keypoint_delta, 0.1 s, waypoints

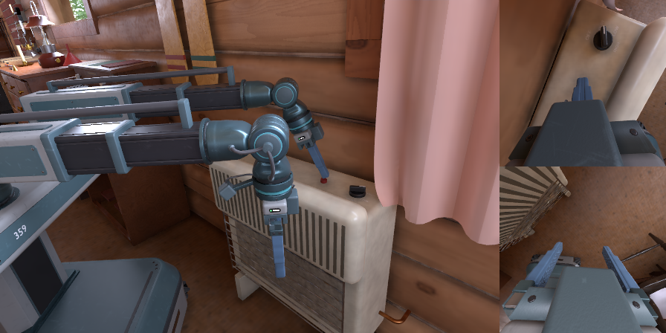R 11 419 470, 0 100 0, -4 0 -100, 80. L 157 401 744, 38 92 -9, -32 4 -95, 0. Camera 1032, -5 44 90, 99 11 0

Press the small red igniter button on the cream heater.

R501504500499499500499499500 L500504500
